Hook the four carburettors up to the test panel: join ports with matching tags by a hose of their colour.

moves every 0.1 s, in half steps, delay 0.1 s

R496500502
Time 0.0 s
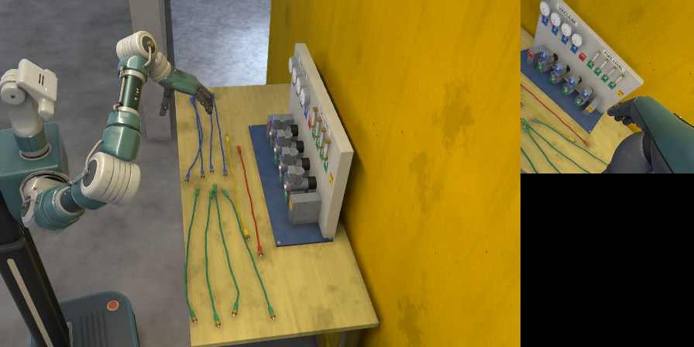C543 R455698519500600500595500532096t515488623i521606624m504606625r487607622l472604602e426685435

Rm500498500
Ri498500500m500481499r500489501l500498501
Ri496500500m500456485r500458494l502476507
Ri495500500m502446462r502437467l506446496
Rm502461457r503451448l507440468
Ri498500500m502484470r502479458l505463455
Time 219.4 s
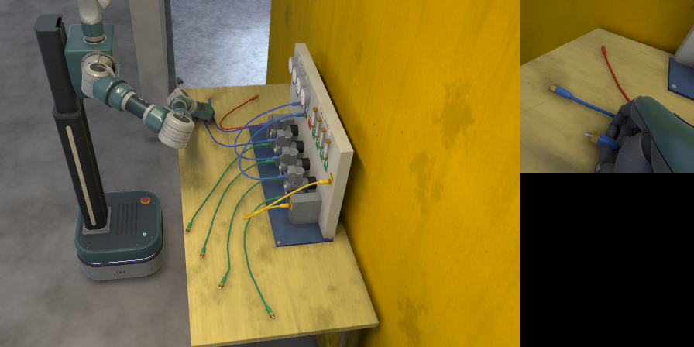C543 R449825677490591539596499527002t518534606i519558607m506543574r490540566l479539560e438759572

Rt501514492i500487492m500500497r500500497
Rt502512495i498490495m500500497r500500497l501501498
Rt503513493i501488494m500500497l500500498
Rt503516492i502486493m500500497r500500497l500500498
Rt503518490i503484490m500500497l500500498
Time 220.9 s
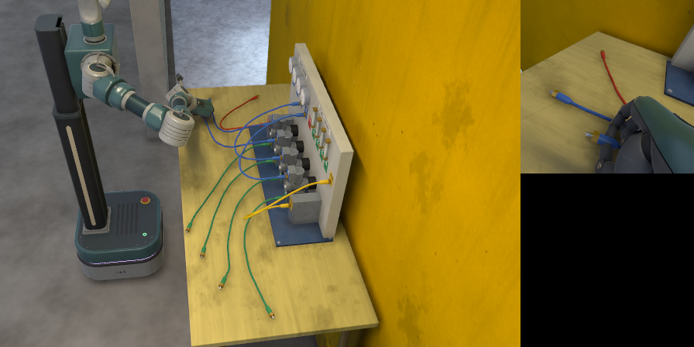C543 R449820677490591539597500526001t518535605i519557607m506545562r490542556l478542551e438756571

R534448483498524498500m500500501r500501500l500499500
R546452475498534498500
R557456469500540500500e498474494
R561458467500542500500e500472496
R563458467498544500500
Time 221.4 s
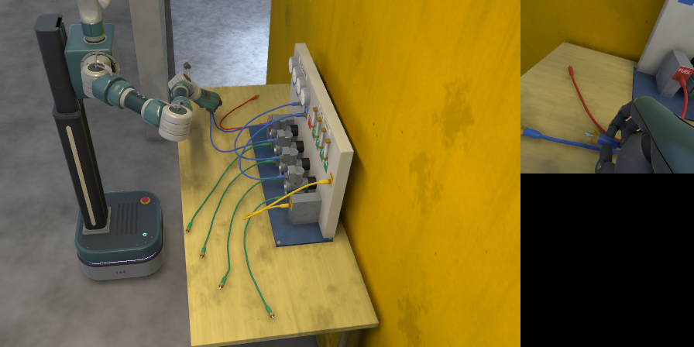C543 R460806671500591540600499501001t518535606i518557607m506546562r490543555l477542550e438748569

R561458467498544500500
R561458467498544500500t502510495i502491495r500500501
R563458467498544500500t502509496i502492496
R563460467498544500500
R563458467498544500500i501492496l501500500
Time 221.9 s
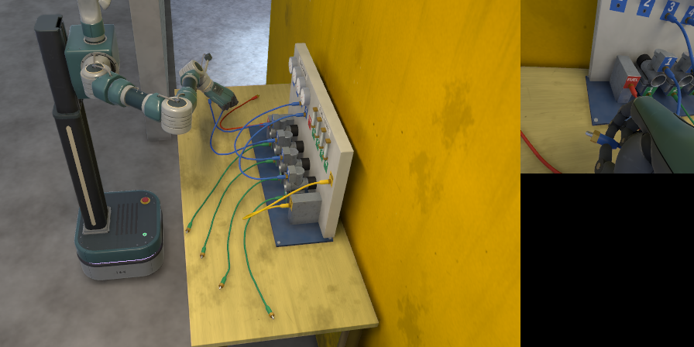C543 R478795661516592536592500461001t518535606i519557607m506546562r490543556l477542550e440742571

R563458467498544500500
R563456469498544500500
R563458469498544500500
R563458469498544500500
R563458467498544500500
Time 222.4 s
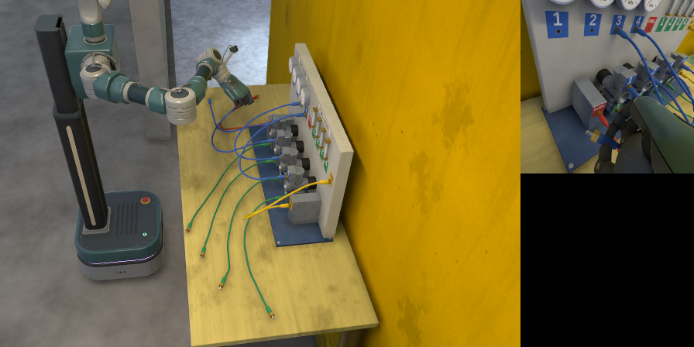C543 R496783652528592526568500427001t519535606i519557607m506546562r490543556l478542551e443737577

R563458469498542500500
R563458469498542500500
R565458469500542498500
R562464475500538498500
R560470481498532500500t501510495i502491495
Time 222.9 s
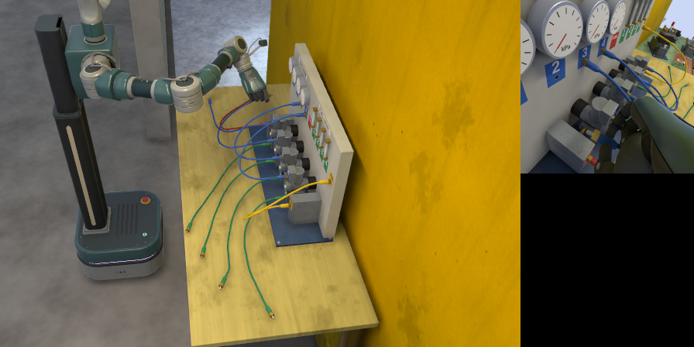C543 R514772642536592513534500406001t519535606i519557607m506546562r490543556l478542551e447733588

R552478491498520500500t501512494i503489494
R544486497500512498500t501510495i502491495
R530494501t501512494i499489493
R518498502t501510495i496491494r500500499
Rt501509496i500491495
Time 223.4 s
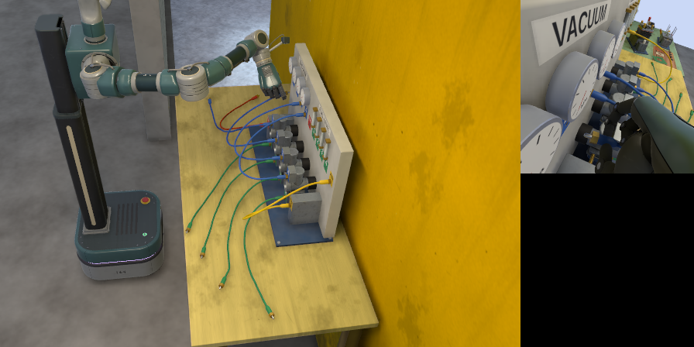C543 R528767639537593506516500401001t518535605i520557607m506546562r490543556l478542551e449730600

Ri501492496
hold
R498498502
hold
hold
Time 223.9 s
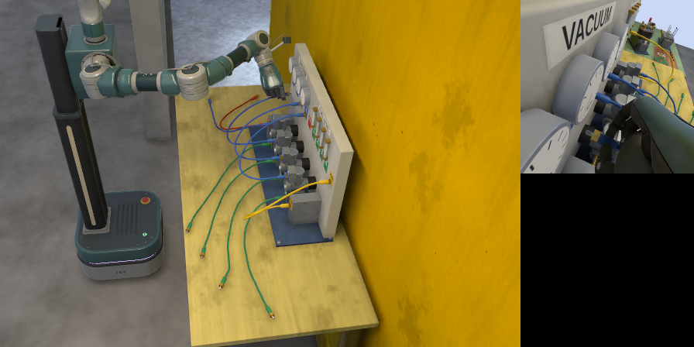C543 R529767639538592506516500401001t518535606i518557608m506546562r490543555l478542550e449730601

R504498504
R512498504498498502500
R518498506
R520498506500498500500
R518498504
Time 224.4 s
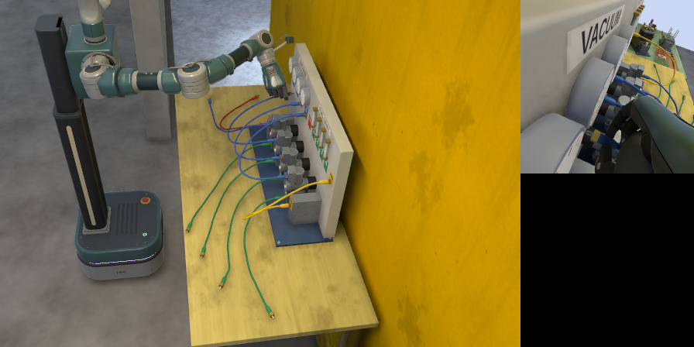C543 R532767639537593506517499402001t518535606i518557608m506546562r490543555l478542550e450730604

R514498504
R510496506
R510494506t502510495i502490494
R510494506498502500500t502512494i502488493
R508494506t503514493i503486492
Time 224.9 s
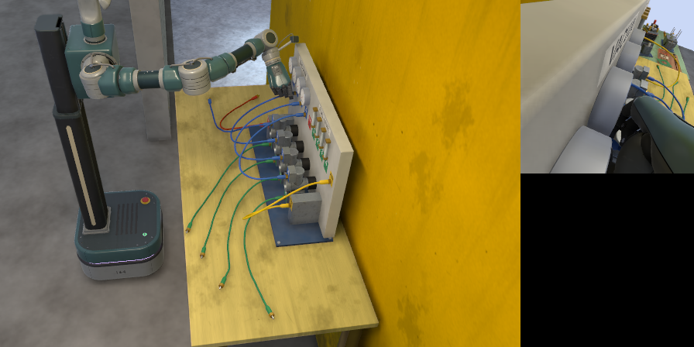C543 R536767640537593506518500402001t517535605i518557608m506546562r490543555l478542550e450730608

R506496506500502498500t503516492i503485490
Rt504517490i504483488
Rt504519489i504481487
hold
hold
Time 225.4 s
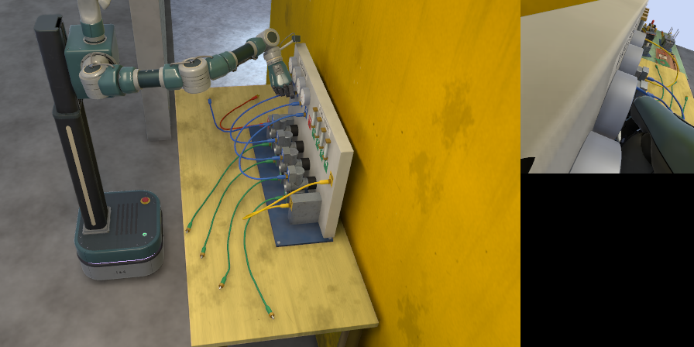C543 R537766641537593505516499401000t517536605i519557607m506546562r490543555l478542550e450730611

R504496506t504518489
R508498508500502500500
R508498508
R508498506
R502500504500496500500
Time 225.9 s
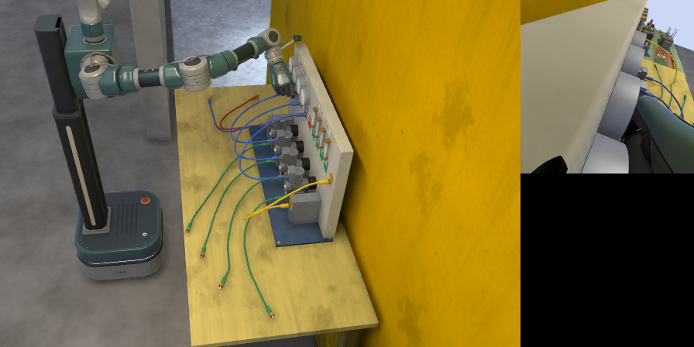C543 R537766641537593505514499401000t516537605i519558607m506546562r490543555l478542550e451730613

R494500500500494500500
R492500498
hold
hold
hold
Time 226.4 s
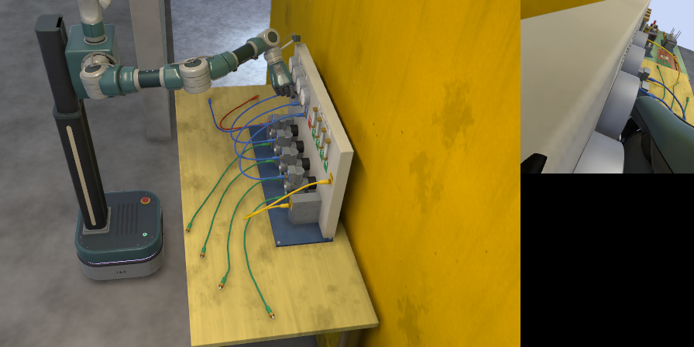C543 R537766641537593506517499401000t518536605i519557607m506546562r490543555l478542550e451730610

Rt502510495i502489494
R496498502t499500500i500499500
Rt500499500i500501500
Rt500499500i500501500
Rt500498500i500501499
Rt500497499i500502499
Rt500497500
Rt500498500
Rt500500501i499502500m500499505r500499502l500500503
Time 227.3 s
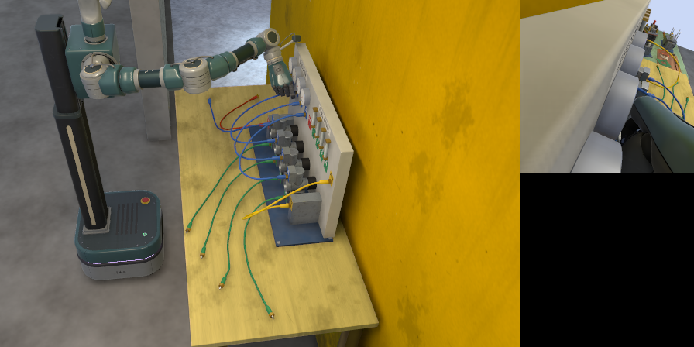C543 R537766641537593506517500401007t518531605i519561607m506546562r490543555l478542550e450730610

Rm500498507r500498506l500499503
Rt500500501m500498507r500499504l501498506
Rm500500506r500499506l500499503
Rm500500505r500499505l501498503
Rm500500502r500499505l501499503
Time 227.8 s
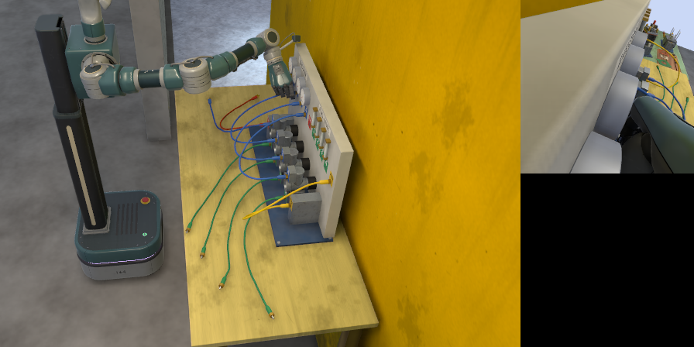C543 R537766641537593506517500401007t518531606i518563607m506544571r490541562l478540556e450730610

Rm500500502r500500502
Rr500500501
Rl500500501
R496498504
hold
R496498502
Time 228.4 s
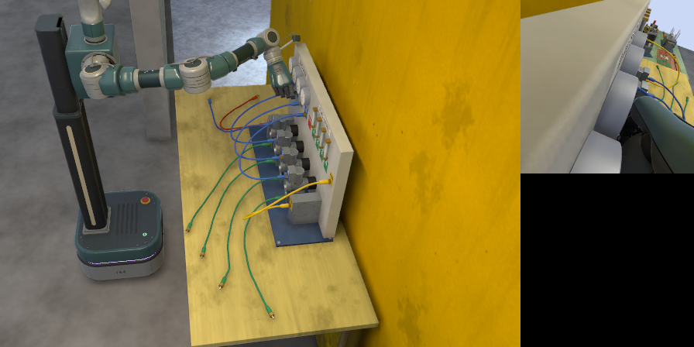C543 R537766641537593506517500401007t518531606i518563607m506543574r490540566l479539559e450730610

hold
hold
R494494502
R490488502
R482478498
R470472497500498500500
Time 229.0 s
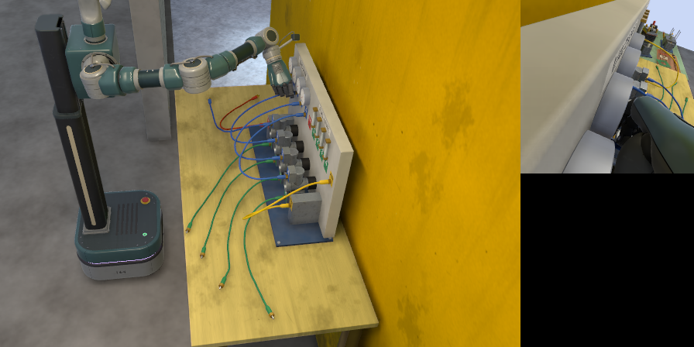C543 R536765641537593506517499401007t518531606i518563607m506543574r490540566l479539559e450729609

R452466501500496500500
R438468507500492500500
R430480519500482498500e489478452
R423500533500474500500e485476452
R421522547500466500500
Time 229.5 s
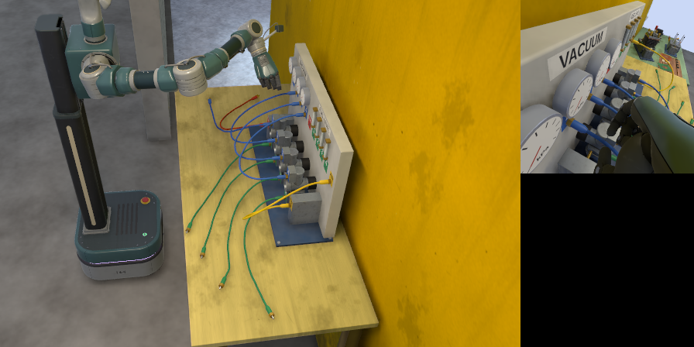C543 R521758643537592510527499404007t518531606i518563607m506543574r490540566l479539559e448724598

R423540557500460500500
R425552561500458500500
R425558561500458500500
R425560561500458500500
R427560559500458502500
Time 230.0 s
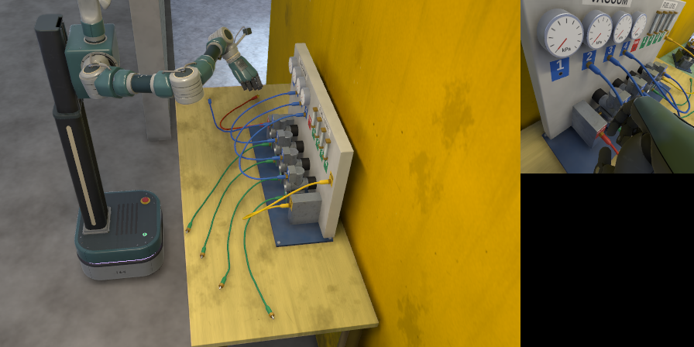C543 R501771659532592522560498420007t518531606i518563607m506543574r490540566l479539559e446727589

R429560559502456500500
R427560559502456500500
R427558559500458500500
R427560561500458500500
R429560561502456500500
